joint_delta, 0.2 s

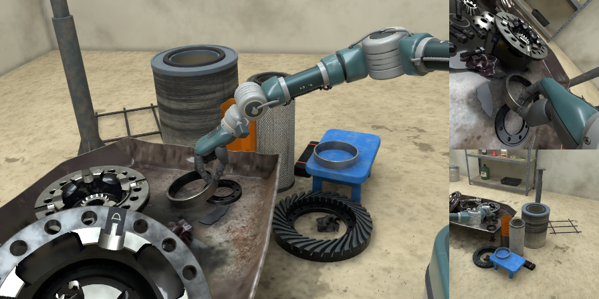R joints 76 48 -93 67 -103 38 -165, 689 -281 225, -1 -1 -100, 98 20 -1, 3, tips 16 38 123, 25 56 126, 7 57 126, -10 43 56, -22 42 51. Torso joints 74. Camera 380 626 825, 25 -84 -48, -96 -26 -6

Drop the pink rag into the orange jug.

R494446508426520494469497t505539477i493477488m497476484r500500500l501499501
